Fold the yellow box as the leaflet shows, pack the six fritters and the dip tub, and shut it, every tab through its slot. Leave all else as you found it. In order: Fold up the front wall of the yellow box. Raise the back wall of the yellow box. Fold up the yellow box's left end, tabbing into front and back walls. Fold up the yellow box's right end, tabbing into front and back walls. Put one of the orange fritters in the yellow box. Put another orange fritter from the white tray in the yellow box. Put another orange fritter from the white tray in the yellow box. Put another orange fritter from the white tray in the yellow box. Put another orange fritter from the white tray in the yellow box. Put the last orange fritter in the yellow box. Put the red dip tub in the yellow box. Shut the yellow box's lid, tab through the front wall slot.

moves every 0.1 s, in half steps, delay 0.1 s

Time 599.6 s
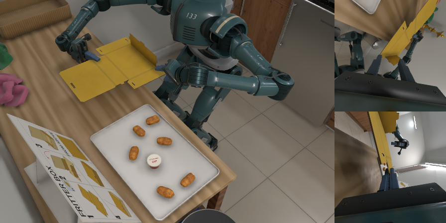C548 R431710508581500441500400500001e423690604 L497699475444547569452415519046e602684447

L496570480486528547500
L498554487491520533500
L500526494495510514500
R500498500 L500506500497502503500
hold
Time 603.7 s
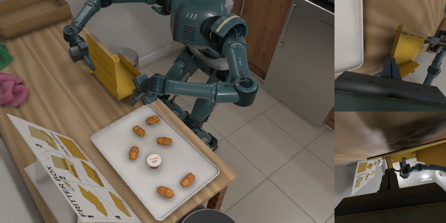C548 R426720504557530424580502560001e423693615 L470724478462578549453438562001e565680439

R499524499 L493518510469498474500e444460508
R501518499499502501500 L493514510471498473500
R501514499 L493512510471498473500
L493510513471500476500
L493510513471500476500
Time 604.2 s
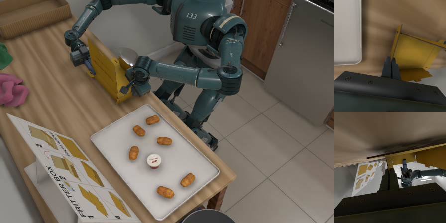C548 R426724504557529423580503560001e423696615 L468725480480595526442468575001e549669443

L495512514469500474500
L494512516469500474500
L495512514472500477500
L498512511485500486500
hold
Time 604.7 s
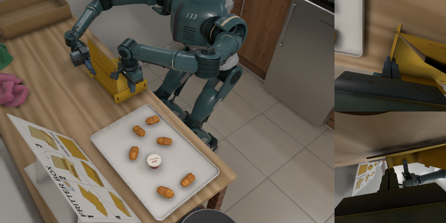C548 R426724505557528423580503561001e423696615 L466725482502600497438503579002e533661451

L499512507
hold
R503500494501502501514 L499512507499500499514
hold
hold
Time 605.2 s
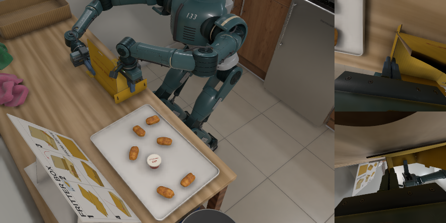C548 R426724504557529423580503560011e423696615 L466727482502600497438503579013e533662451

hold
R496498507 L500492500
R477490533497500503500 L500456500501500499500
R460480561495498509530 L502422504503496500521e507462510
R466484572485494527500 L502428518506472500500e509460511
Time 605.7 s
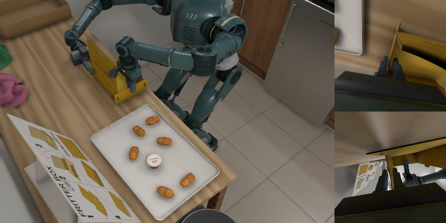C548 R421722511556530423580506560016e424695620 L466718483502600498437503578020e533658452

R485494563475488548500 L504456531511446500500
R498500550472484556500e512492552 L504480534515434498500
R502502542471484558500e513494548 L504494534517432499500
R503502541470484556500e516500548 L504500537516432501500
R503504541470484556500e517502546 L503502535514432499500
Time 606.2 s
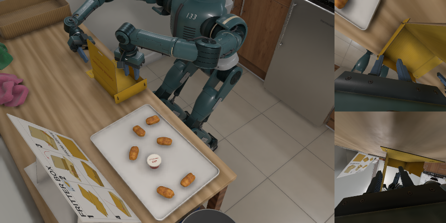C548 R420721525550536421554558561045e428693635 L468712492499599512404496529036e536654453

R504504539470484559500 L503502535514432499500
R504504539470486559500 L501502534516432501500
R503502541470486556500 L501500534516432501500
R503502541471484555500 L501502531515434498500e516486501
R504500534474486549500 L500506524513442498500
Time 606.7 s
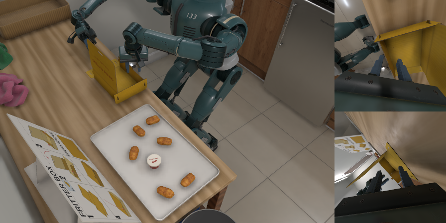C548 R421722535542538418510588546045e434694648 L468712501489597522404496471036e540652452

R502500527479488540500 L499508516511452500500
R502500524482490535500 L500508511510458501500
R499500516488494522500e513506518 L500504506506474500500
Re506510505
R500502500
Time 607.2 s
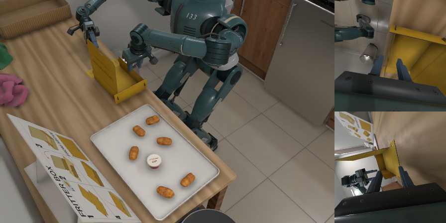C548 R421722542538537415478593530045e438695654 L468713504481595525421500438036e542650452

R501500499500500500500 L500502500
hold
hold
L500532500500500500488
L501562501500498500500
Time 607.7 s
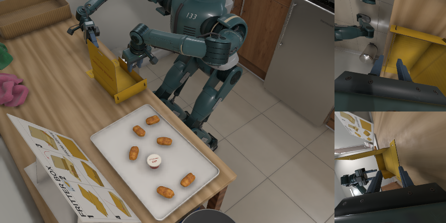C548 R421722542538537415478593530045e438695654 L468716504481595525421500439033e541651452

L500564500
L499548501
L500528500
hold
hold
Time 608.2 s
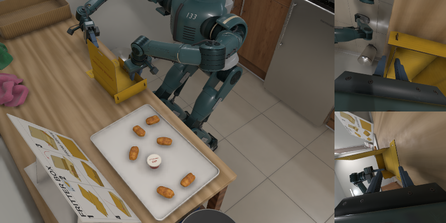C548 R421722542538537415478593530045e438695654 L468727504481595525421500438024e539655451

L500500500500500500476
hold
hold
hold
hold
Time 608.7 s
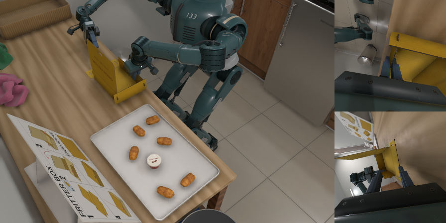C548 R421722542538537415478593530045e438695654 L468727504481595525421500438002e539655451

hold
L500496500
L497474497e506484505
L493452493499502501500
L493444493499504501500
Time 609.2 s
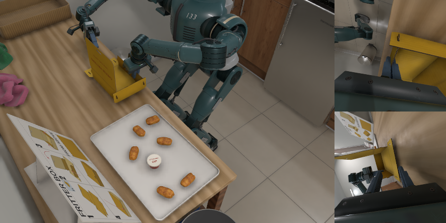C548 R421722542538537415478593530045e438695654 L467720504481595524421500439001e540653451

L494446492500504500500
L497468494
L499490499
hold
hold
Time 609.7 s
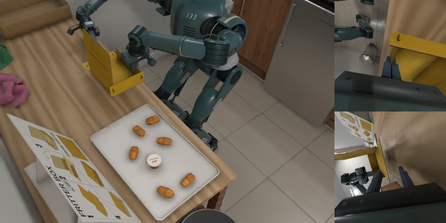C548 R421722542538537415478593530045e438695654 L467714503481595525420500440001e541651452

R524502465
R547502432500500500505
R551492427
R543482442500500500460
R526486466500500500460
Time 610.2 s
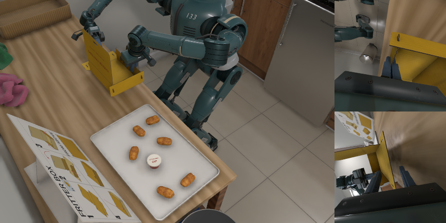C548 R432720526538537415477593530040e433698646 L467714503481595524420500440001e541651452

R510496490500500500460
R500498500500500500464
hold
hold
hold
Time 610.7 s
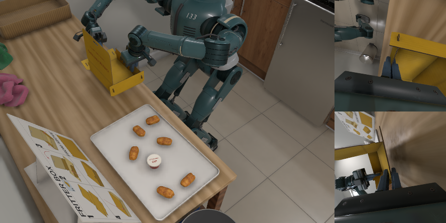C548 R432719526538537415477593530002e433698645 L467714503481595525420500440001e541651452

R500502500
R500502500501500501500
R501504499513500509500 L500504500
R503506497526500519500 L500510500
R504510496532500524500 L500516500
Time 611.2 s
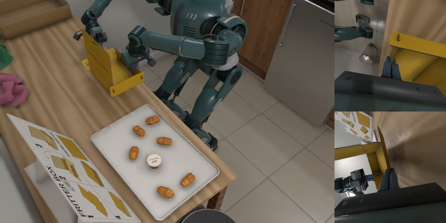C548 R432720526535548419471587539001e431695643 L467716503481595524420500440001e541651452

R505518494532500524500e482464472 L500522500
R505524494532500524500e482470467 L499528501
R505526494531500526500e483480462 L499530501
R504526493529500524500e483480457 L499528501
R504526493531500523500 L499526501
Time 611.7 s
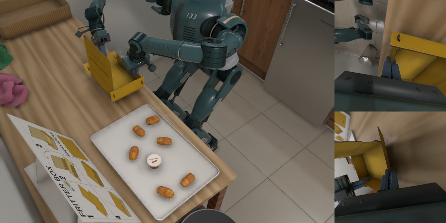C548 R434726524519579441452560564001e426687633 L467724503482595524420500440001e539654451

R505522491532500524500 L499522501
R507516493529500524500 L500516500
R507508493529500524500 L500508500
R507506493531500523500
R508508491531500523500
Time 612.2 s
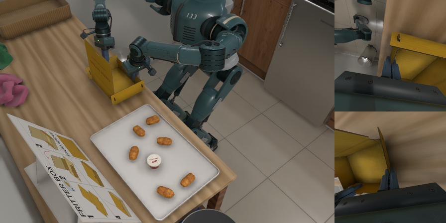C548 R435727522498594467442526577001e423680616 L467727503481595525420500440001e539656451

R508510491532500524500
R508510491533500523500
R508512491529500522500
R505512494517500511500
R504512498506500503500
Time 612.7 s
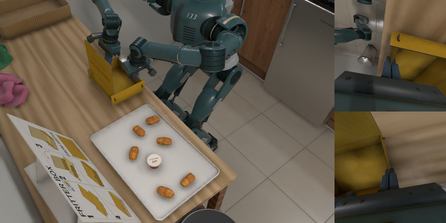C548 R436727520481598490440497580001e424673598 L467727502481595525420500440001e539656450

R503512500
hold
R503512500501500499517 L497500503499500499517
hold
hold
L501500499
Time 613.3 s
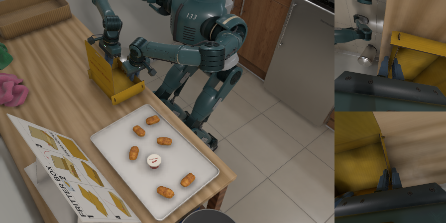C548 R436728520481598490440497580018e424673598 L466727503481595524420500440018e539656451

R500492500 L501492499
R500458500 L501454499
R499422504 L501416490499500499512e519462509
R491412522 L509428449487498488500
R478424545 L519462403474494476524
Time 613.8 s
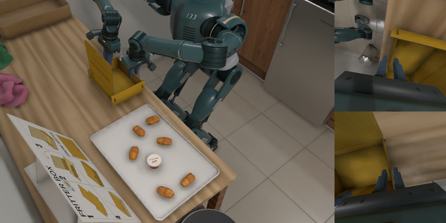C548 R435714522481598490440497580018e424667600 L467714498485597520421500439029e542650452

R462450568 L524492377466492472500
R451474588e501498596 L525512370463492469500
R447484598e507504604 L526534372463492469500
R447488598 L524546386466494472500
R447486598501500501500 L516536427478496482500
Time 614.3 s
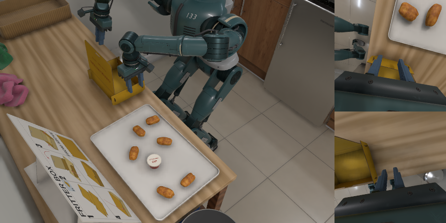C548 R424706543482598490440497580018e426667625 L473717467509599491425500434044e539649454

R447486598 L505514474
R447486598
R450486590
R470492554
R491498516
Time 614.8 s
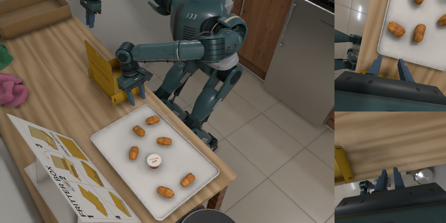C548 R410702569482598490440497580018e433672646 L474720461514598485426500433044e539649454

R500500500
hold
hold
hold
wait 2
B501501500
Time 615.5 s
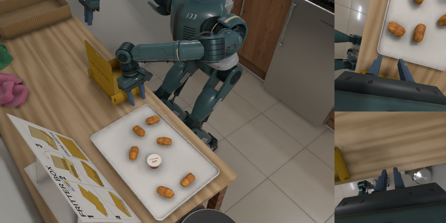C548 R410702570481598491440496580018e433672645 L474720461514598485426500433044e539649454

B501502500
B501502500
R500500500 B501502500
B502502500
B502503500
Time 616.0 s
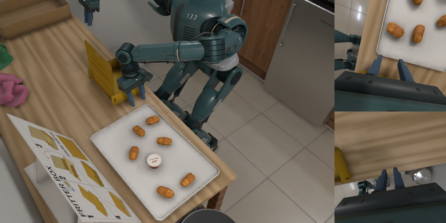C548 R410702568481598491440496580018e433672644 L474720460514598485426500433044e539649453

B502503500
B502503500
B503503500
B503503500
B503504500
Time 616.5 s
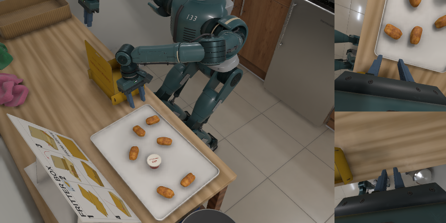C548 R410702566481598491440496580018e432672642 L474720458514598485426500433044e538649450

B502504500
B502504500
B503504500
B503504500
B503504500
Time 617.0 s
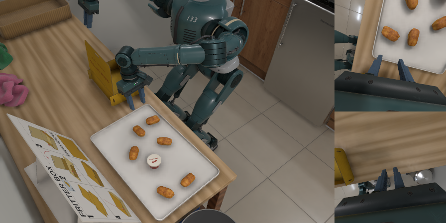C548 R410702563481598491440496580018e433672639 L474720455514598485426500433044e539649448

B503504500
B503505500
B503505500
B503504500
B503504500
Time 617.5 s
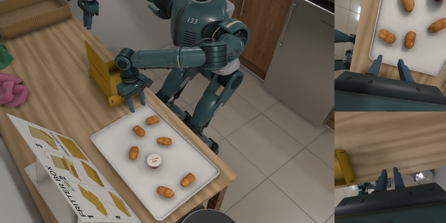C548 R410702560481598491440496580018e433672636 L475720452514598485426500433044e539649445

B503504500
B503504500
B503504500
B503504500
B503504500
